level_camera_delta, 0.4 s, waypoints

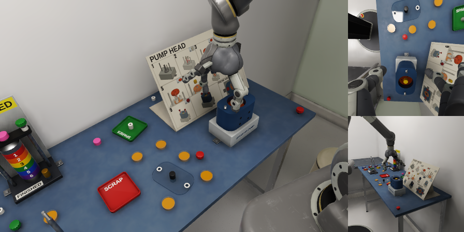R 107 485 609, -1 100 0, -63 0 77, 100, tips 0 -63 176, 30 125 157, 0 61 178, -30 124 157. Base. Camera 703, -5 68 74, 100 7 0

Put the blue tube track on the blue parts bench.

R561516554500500499501t500500500i500500500m500500500r500499501 B500500500
